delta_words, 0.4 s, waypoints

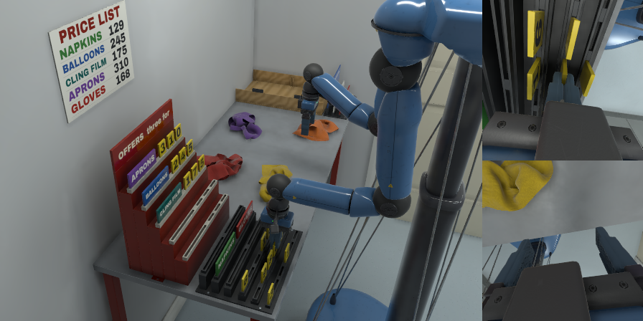R 274 885 1633, 0 100 0, 34 0 94, 94. L 120 1030 1116, 0 100 0, 94 0 -34, 5. Base. Camera 1097, 1 54 84, 100 -1 0

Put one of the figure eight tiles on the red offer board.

R right 0 L up 10 tipaway 0 close 5 B500500500
